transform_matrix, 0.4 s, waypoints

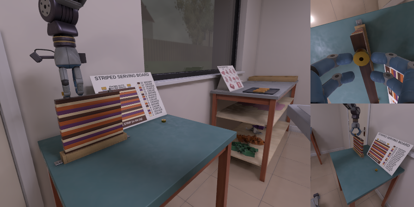R 861 34 1054, -1 0 -100, 87 -49 -1, 28, tips 18 -22 130, 18 22 131, -18 22 130, -18 -22 130. Base. Camera 385 331 1132, 48 -85 -23, -87 -49 -4
matrix: 0.486 0.874 -0.007 0.861 0.874 -0.486 -0.002 0.034 -0.005 -0.006 -1.000 1.054; gripper: 0.028; thumb: 0.018 -0.022 0.130; index: 0.018 0.022 0.131; middle: -0.018 0.022 0.130; ring: -0.018 -0.022 0.130
base: 0.000 0.000 0.000

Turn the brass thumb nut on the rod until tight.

matrix: -0.412 0.911 -0.004 0.878 0.911 0.412 0.002 0.034 0.003 -0.003 -1.000 1.054; index: 0.018 0.022 0.130; middle: -0.018 0.021 0.131; ring: -0.018 -0.021 0.130
